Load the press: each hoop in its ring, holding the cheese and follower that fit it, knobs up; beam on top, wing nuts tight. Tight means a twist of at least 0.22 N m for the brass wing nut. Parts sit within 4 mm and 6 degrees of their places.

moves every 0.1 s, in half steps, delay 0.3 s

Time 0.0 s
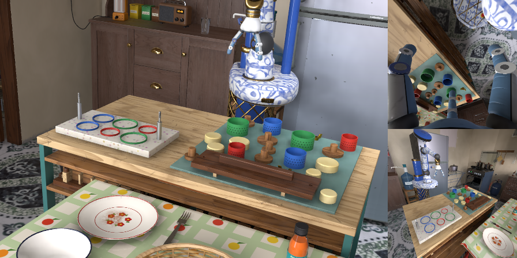C522 R563609739500600499600500497142t500418647i571541647m429541647e581530817

hold
R500494500
R500482500e500482500
R500466500e500464500
R500456500e500456500
R500448500e501458502
R500450500e501460502
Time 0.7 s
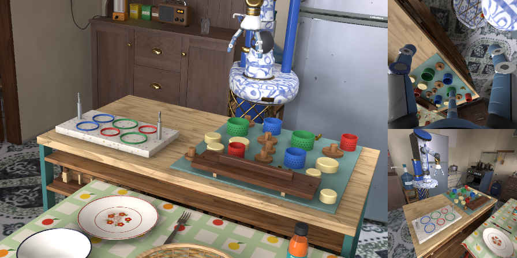C522 R563606739500600499600500497142t500418647i571541647m429541647e581529817

R500458500e500460500
R500462500e499460498
R500462500e500460500
R500470500e501460497
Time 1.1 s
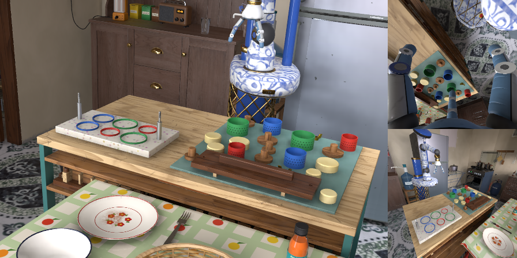C522 R563595739500600499600500497142t500418647i571541647m429541647e581520817

R500484500e501470497
hold
hold
hold
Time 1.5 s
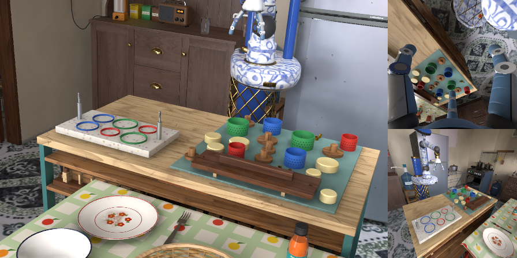C522 R563588739500600499600500497142t500418647i571541647m429541647e581511817

hold
hold
B503499497
B509496491
B516491482
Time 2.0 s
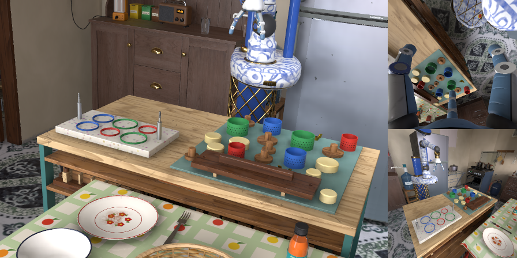C522 R563588739500600499600500497142t500418647i571541647m429541647e581509817

B523487474
B529484467
B535481461
B539478456
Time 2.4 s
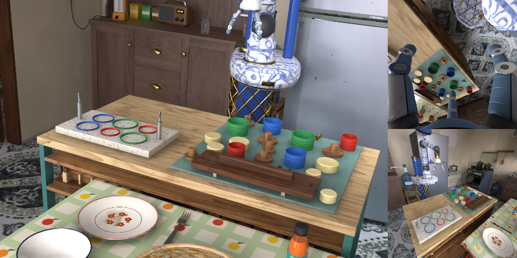C522 R558588736500600499600500494142t500418647i571541647m429541647e579509813

B541476454
B542476452
B542476452
B541477454
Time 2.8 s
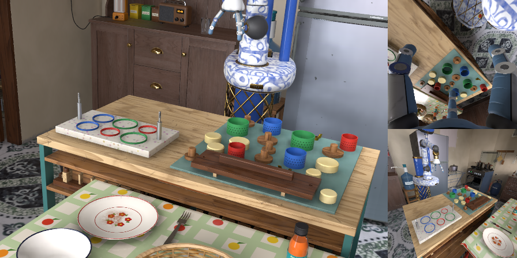C522 R538588725500600499598500482142t500418647i571541647m429541647e567509800

B538478458
B534481462
B528484467
B522488475
